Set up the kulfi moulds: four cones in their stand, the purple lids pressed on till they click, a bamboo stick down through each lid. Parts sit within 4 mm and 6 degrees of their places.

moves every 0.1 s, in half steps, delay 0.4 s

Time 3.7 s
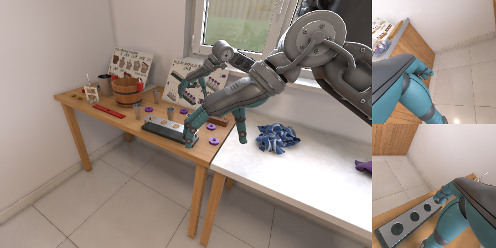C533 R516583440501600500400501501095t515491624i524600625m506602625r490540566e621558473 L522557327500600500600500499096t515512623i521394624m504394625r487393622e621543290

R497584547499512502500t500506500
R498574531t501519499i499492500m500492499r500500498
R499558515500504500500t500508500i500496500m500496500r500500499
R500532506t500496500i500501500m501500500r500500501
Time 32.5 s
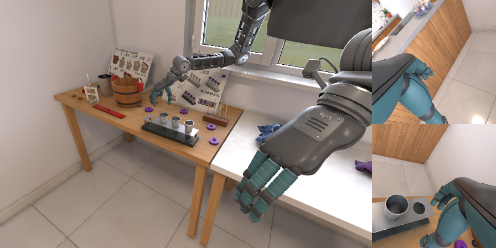C533 R476606468500600500405500469063t515508625i524586626m506586625r490540566e580546514 L539557297500600500589500545096t515512623i521394624m504394625r487393622e645543310

R474502603500520500500
R475502601502520501500
R475504601502522501500
R475504601500522500500
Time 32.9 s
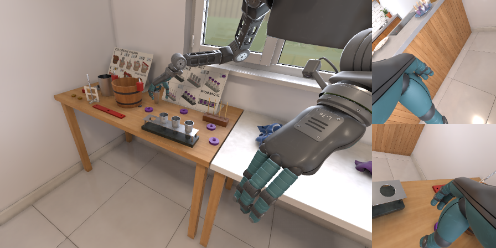C533 R471607489500600500402500483064t515507625i524586626m506586625r490540566e580543518 L539557297500600500589500545096t515512623i521394624m504394625r487393622e645543310

R475506601500520500500
R476510597500518500500
R480516580500514500500
R485522556502510501500
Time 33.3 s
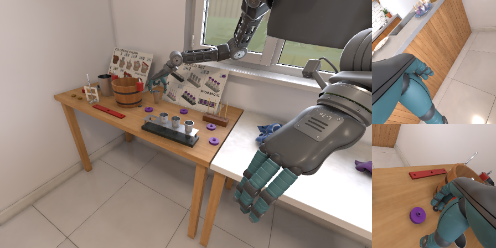C533 R465607511500600500400500497064t515507625i524586626m506586625r490540566e577540521 L539557297500600500589500545096t515512623i521394624m504394625r487393622e645543310

R492516529502506501500
R497508509
hold
hold
